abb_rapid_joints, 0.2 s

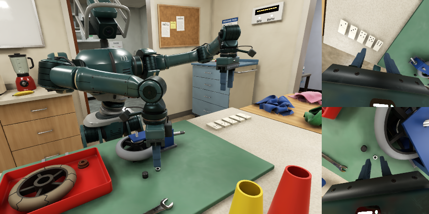R joints 96 3 -105 53 -76 82 -14, 571 -19 54, -1 0 -100, -88 47 0, 27. L joints 106 65 -88 92 -83 106 -137, 459 386 194, 1 0 -100, 27 -96 0, 53. Torso joints 379. Base. Camera 970 -215 360, -83 46 -31, 49 87 -5
T_ROB_R: MoveAbsJ [95.7,3.3,-104.9,53.3,-76.5,82.2,-13.6], vmax, fine, tool0;
T_ROB_R: g_MoveTo 26.5;
T_ROB_L: MoveAbsJ [106.0,65.0,-88.0,91.6,-82.9,105.8,-136.7], vmax, fine, tool0;
T_ROB_L: g_MoveTo 52.5;
Set_torso [379.1];
Set_base [0.0,0.0,0.0];

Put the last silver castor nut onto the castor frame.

T_ROB_R: MoveAbsJ [94.7,3.1,-105.3,53.0,-76.9,81.4,-13.2], vmax, fine, tool0;
T_ROB_L: MoveAbsJ [106.0,65.0,-88.0,91.5,-83.0,105.8,-136.7], vmax, fine, tool0;
Set_base [0.0,-0.1,0.0];
